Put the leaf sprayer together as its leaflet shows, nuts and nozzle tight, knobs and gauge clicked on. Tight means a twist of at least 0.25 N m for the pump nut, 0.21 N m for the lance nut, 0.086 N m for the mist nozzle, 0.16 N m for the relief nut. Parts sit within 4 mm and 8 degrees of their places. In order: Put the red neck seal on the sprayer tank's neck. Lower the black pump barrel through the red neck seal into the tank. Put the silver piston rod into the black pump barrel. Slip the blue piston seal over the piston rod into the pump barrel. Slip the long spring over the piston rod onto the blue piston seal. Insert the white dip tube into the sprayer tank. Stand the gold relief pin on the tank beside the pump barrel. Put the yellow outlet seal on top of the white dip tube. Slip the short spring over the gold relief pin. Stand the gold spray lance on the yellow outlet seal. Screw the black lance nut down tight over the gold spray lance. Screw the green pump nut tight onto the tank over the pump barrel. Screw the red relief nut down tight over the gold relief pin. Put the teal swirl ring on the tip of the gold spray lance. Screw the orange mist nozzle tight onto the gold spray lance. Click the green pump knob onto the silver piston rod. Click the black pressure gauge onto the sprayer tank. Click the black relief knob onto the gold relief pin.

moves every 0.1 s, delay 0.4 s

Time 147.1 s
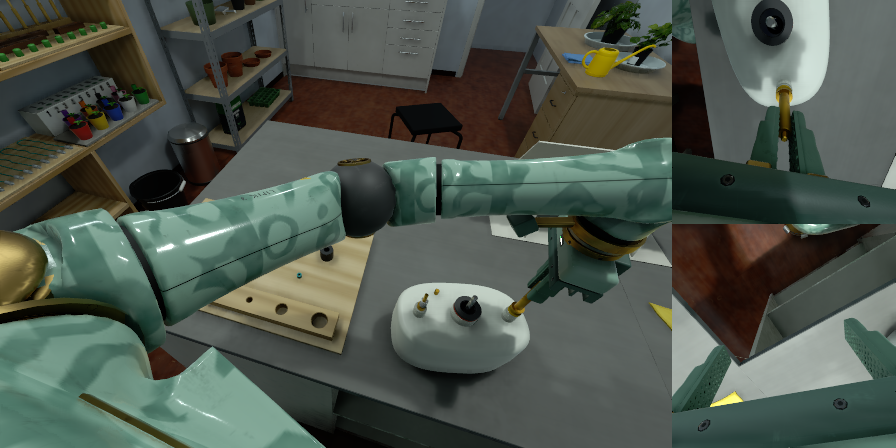C546 R593604237500600500418500557110e625543171 L578600307499600501543500590011e508558315 E535547

L499502500
hold
hold
L500501500500500500534
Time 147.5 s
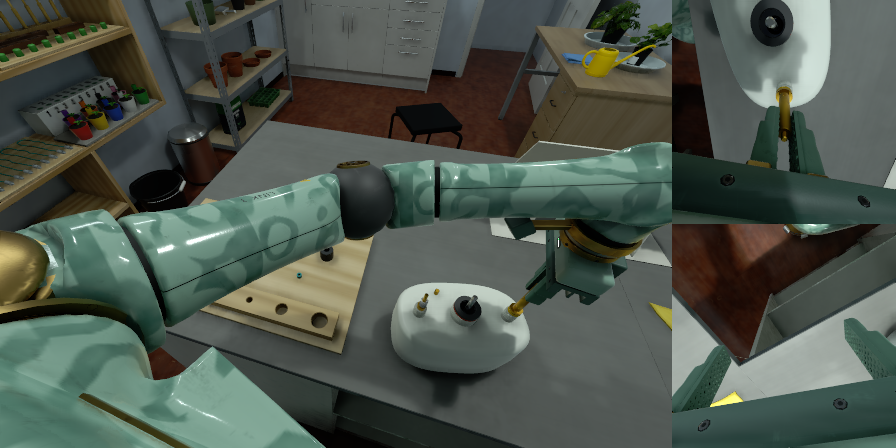C546 R593604237499600500418500557110e625543171 L578601307500600500543500590011e507559315 E535547

hold
hold
hold
L499496499
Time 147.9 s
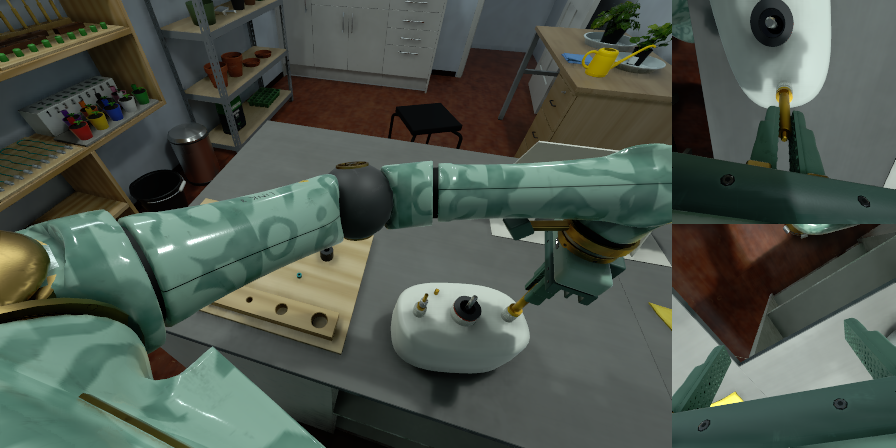C546 R593604237499600500418500557110e625543171 L578602307500600500543500590028e507559315 E535547

L499490499
L499481500e502491501
L500470500
L495467503500499500500
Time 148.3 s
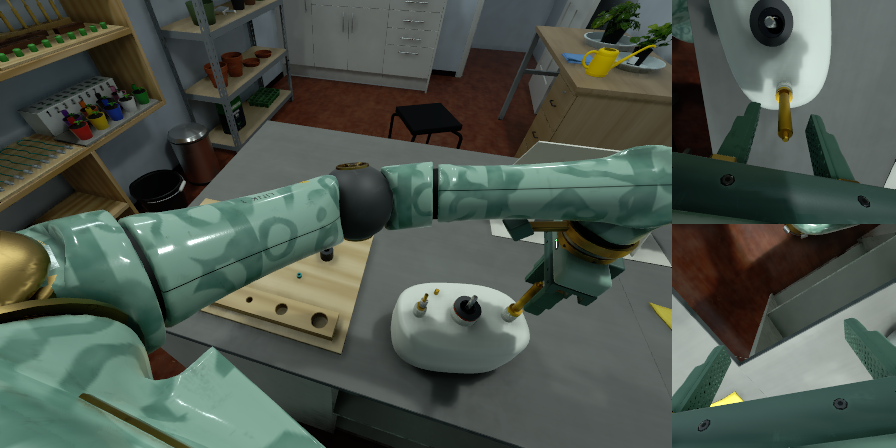C546 R593604237499600500418500557110e625543171 L578601307500600500543500590045e507559315 E535547

L485471509500497500500
L474485516500495501500
L464505522499494501500
L458518526499493500500e460518527
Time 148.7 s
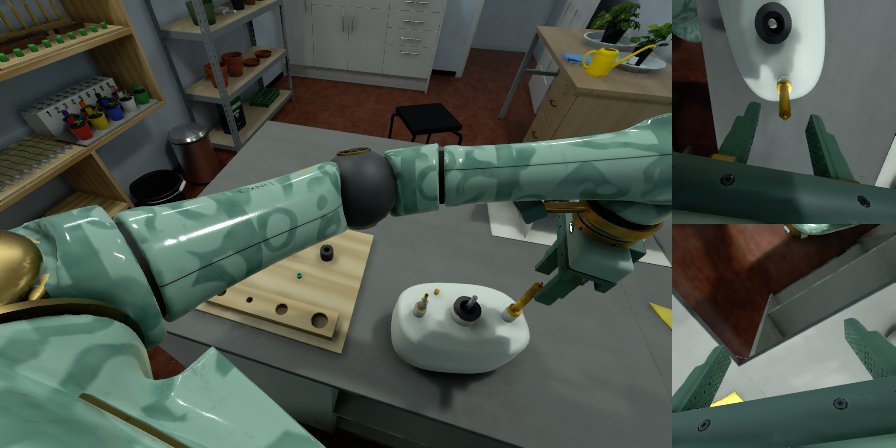C546 R593604237499600500418500557110e624543172 L577590308500600500542499591045e508552317 E535547

L456524527499493500500e456523524
L457525526500493501500e457521519
L458525526500493501500
L457525527500493501500
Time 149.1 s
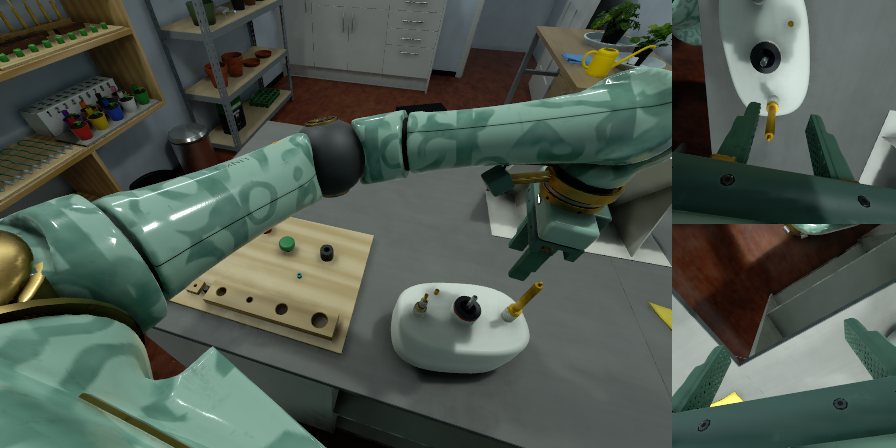C546 R593604237499600500418499557110e625543171 L563590317501600500534500594045e494553328 E535547

L457525527500493501500
L458524526499493500500e456519504
L458524526499493500500e456520501
L458524525500493501500e458516498
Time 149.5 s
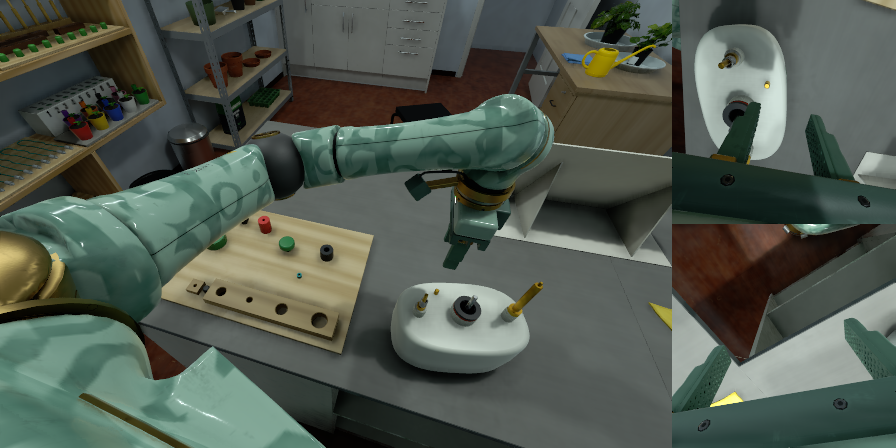C546 R593604237499600500418499557110e625543171 L545601328500600501524499597045e475562336 E535547

L457524526500493501500e458514496
L458524526500493500500
L459524525500494500500
L458524526500493500500
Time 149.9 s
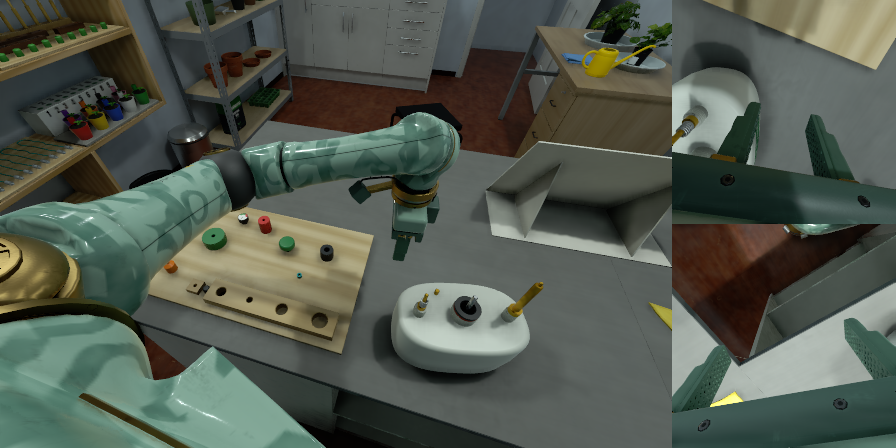C546 R593604237499600500418500557110e625543171 L526611340500600500514500599045e456570336 E535547

L458524526500493500500
L464523522501494500500
L473523517501495501500
L483521511500496501500
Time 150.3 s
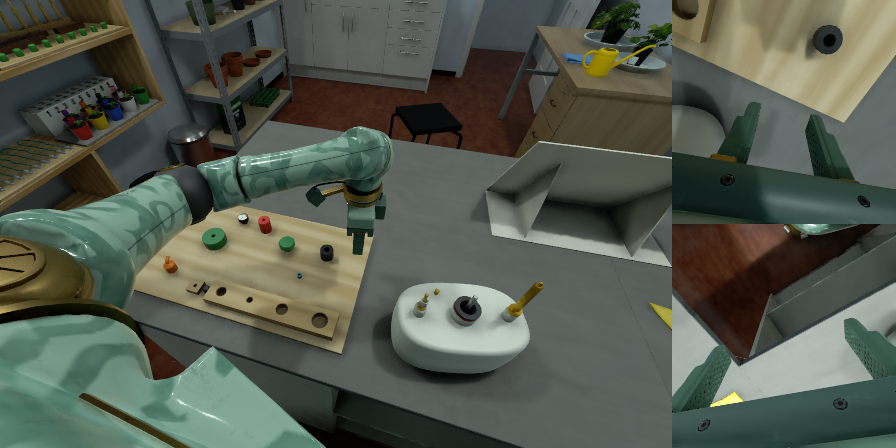C546 R593604237499600500418500557110e625543171 L508622351500600499504501600045e438574333 E535547

L493516504500497500500
L499509500
L500503499
hold
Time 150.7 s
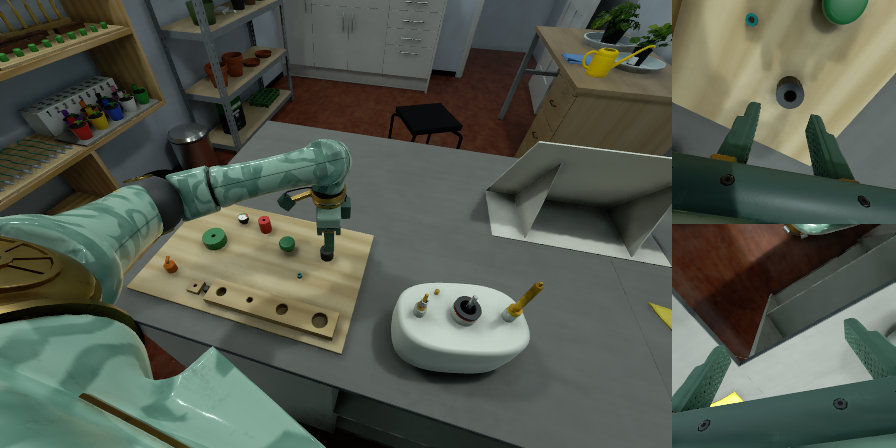C546 R593604237499600500418500557110e625543171 L496632359500600500496500600045e430576330 E535547

hold
hold
L501510500
L501519501
L500519501
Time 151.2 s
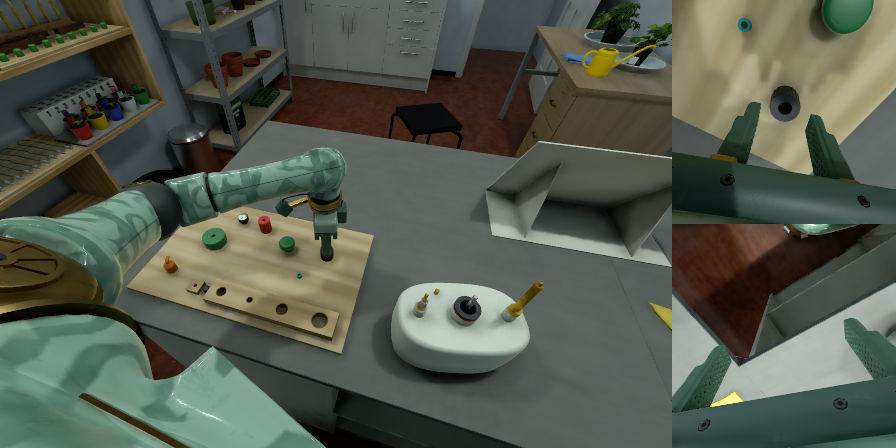C546 R593604237500600500418500557110e625543171 L495635359500600500495500600045e430577329 E535547

L500512500
L500506499
hold
hold
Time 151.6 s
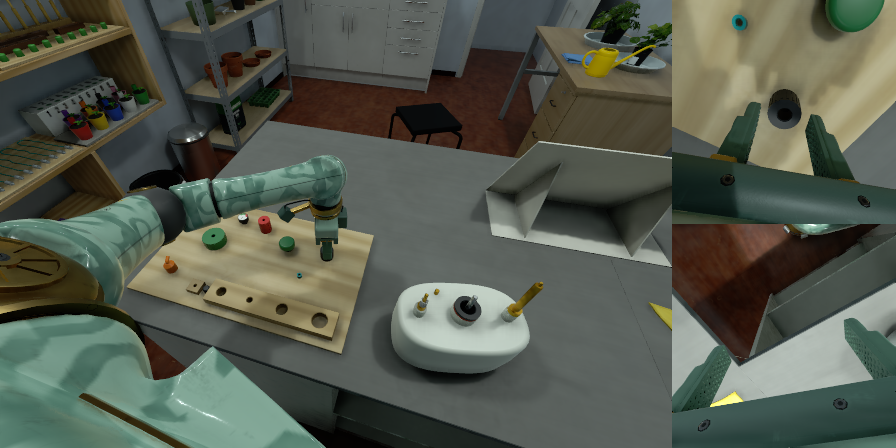C546 R593604237500600500418500557110e625543171 L495641360500600500495500600045e431580328 E535547

hold
L500499500500500500460
L500499500500500500460
L500499500500500500463
hold
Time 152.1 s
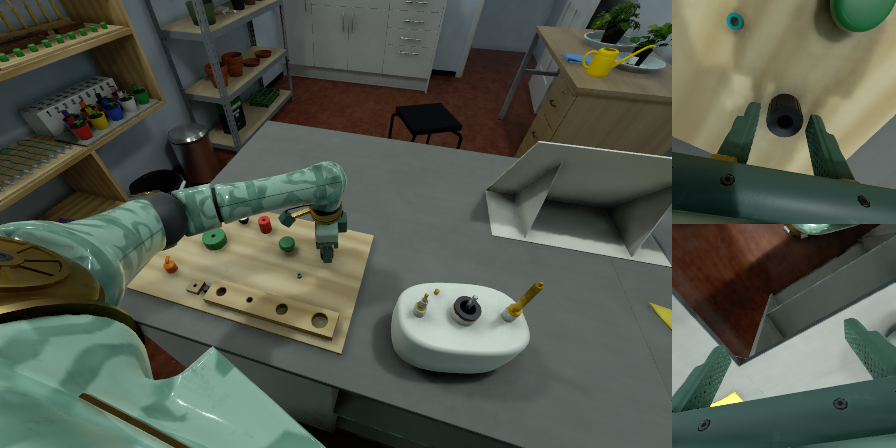C546 R593604237500600500418500557110e625543171 L495642359500600500495500600045e431581328 E535547

hold
L500497500
L500494500
L499490500
L502486498500498500500e500498501
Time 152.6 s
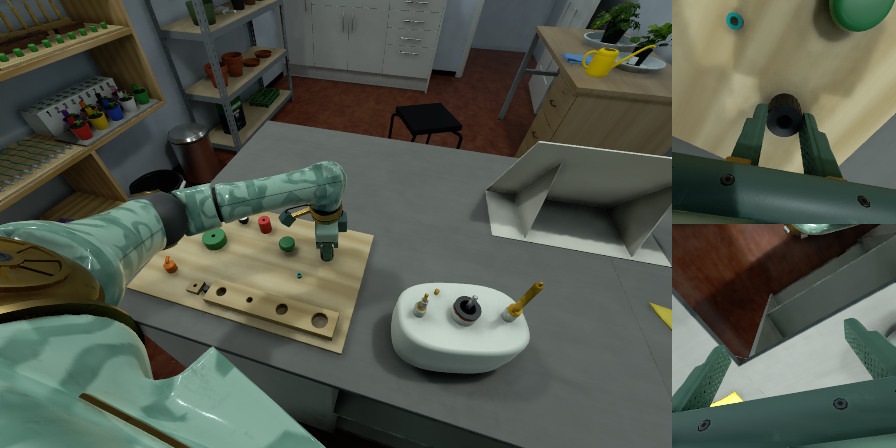C546 R593604237500600500418500557110e625543171 L496642359500600500495500600031e431581328 E535547

L507481495500495500500
L516477489500492500500
L527474483500488500500
L535472478500486500500
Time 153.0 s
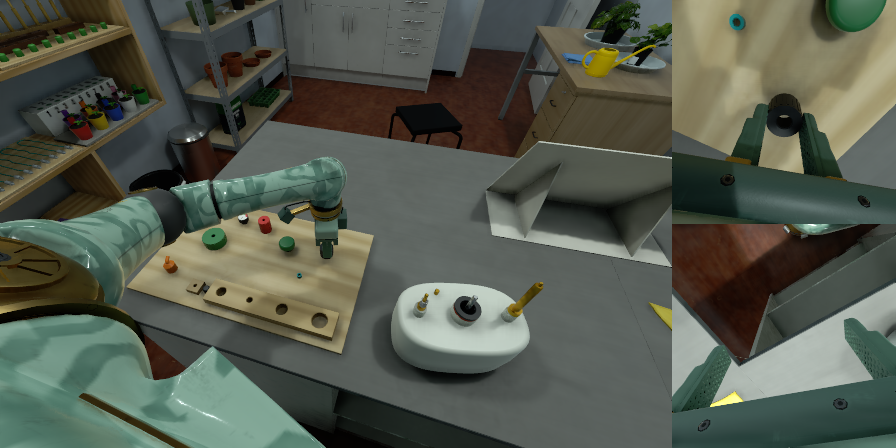C546 R593604237500600500418500557110e625543171 L496638359500600500493500600031e431580328 E535547

L537471476500486500500
L537470476500485500500
L537470476499484500500
L538470476499485500500
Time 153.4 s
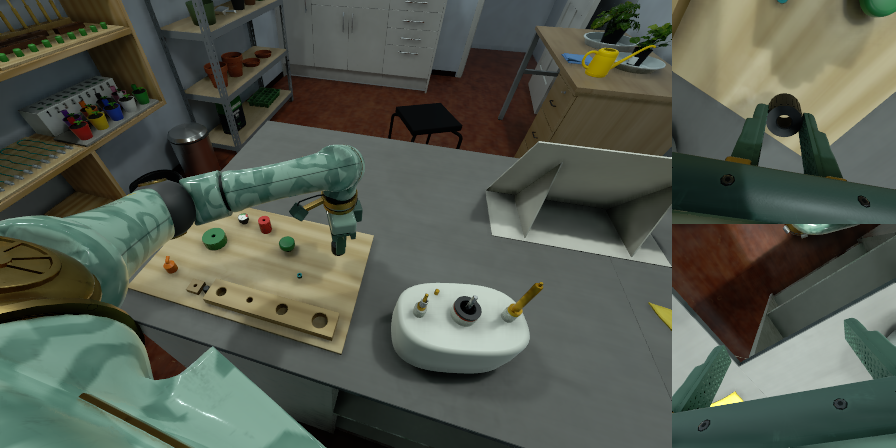C546 R593604237500600500418500557110e625543172 L507627353500600501477499597031e438577332 E535547

L538471476500485500500
L538470475500485500500e539481505
L537470475500485499500
L537471476500485499500
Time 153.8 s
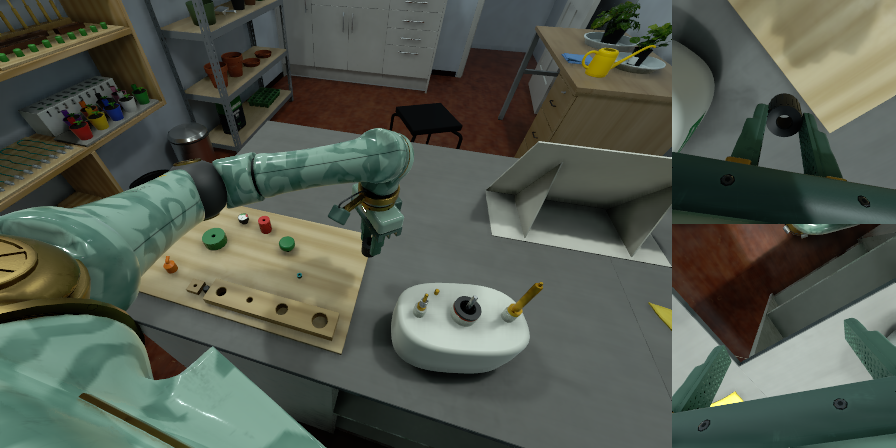C546 R593604237500600500418500557110e625543172 L523615342500600500456500590031e452570337 E535547

L537471476500485500500
L537471476499485500500
L537471476500485499500e539474490
L538470476500485499500e539475486
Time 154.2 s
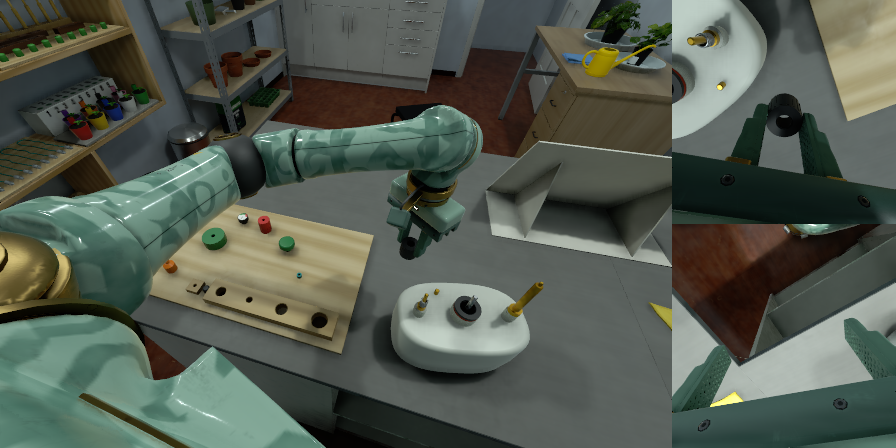C546 R593604237500600500418500557110e625543171 L540602332500600501436499577031e470560338 E535547

L537471476500485499500e538473483
L538471475500485499500e538472479
L538472475500485499500e538473475
L534485478500486499500e532483475
